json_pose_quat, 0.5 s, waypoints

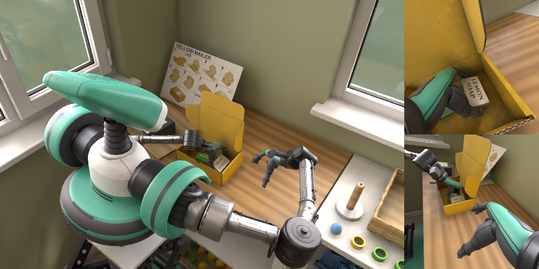R 451 -232 938, -31 29 -90, 68 73 0, 96, tips 15 -12 123, 24 105 124, 7 106 125, -10 40 66, -22 39 60. L 483 -27 821, 0 -29 -96, -100 -3 0, 79, tips 15 -2 124, 24 -96 125, 7 -95 125, -10 -43 56, -22 -42 51. Base. Camera -333 -578 1886, 58 46 -67, 61 -79 -1
{"right": {"position": [0.451, -0.232, 0.938], "rotation": [0.204, -0.358, -0.908, -0.081], "gripper": 0.096, "thumb": [0.015, -0.012, 0.123], "index": [0.024, 0.105, 0.124], "middle": [0.007, 0.106, 0.125], "ring": [-0.010, 0.040, 0.066], "little": [-0.022, 0.039, 0.060]}, "left": {"position": [0.483, -0.027, 0.821], "rotation": [0.105, 0.710, -0.688, 0.105], "gripper": 0.079, "thumb": [0.015, -0.002, 0.124], "index": [0.024, -0.096, 0.125], "middle": [0.007, -0.095, 0.125], "ring": [-0.010, -0.043, 0.056], "little": [-0.022, -0.042, 0.051]}, "base": [0.000, 0.000, 0.000]}

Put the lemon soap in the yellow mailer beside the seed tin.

{"right": {"little": [-0.021, 0.039, 0.059]}, "left": {"position": [0.483, -0.026, 0.819], "rotation": [0.102, 0.711, -0.688, 0.103], "gripper": 0.096, "thumb": [0.015, 0.008, 0.124], "index": [0.024, -0.105, 0.124], "middle": [0.006, -0.113, 0.124], "ring": [-0.010, -0.041, 0.061], "little": [-0.021, -0.040, 0.057]}}
